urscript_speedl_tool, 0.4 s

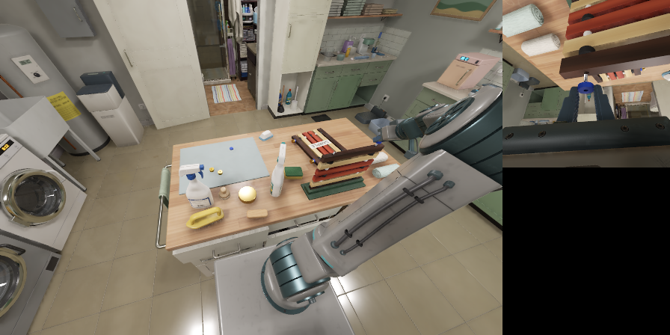R 527 432 544, 7 78 62, -100 9 0, 21. Base. Head -14 48. Camera 725, 0 74 67, 100 0 0

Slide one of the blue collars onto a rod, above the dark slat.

speedl(in_tool([0.013, 0.002, 0.013, 0.00, 0.00, 0.00]), a=5)
rq_move(226)
set_base([0.000, 0.000, 0.000])
set_head([0.00, 0.00])
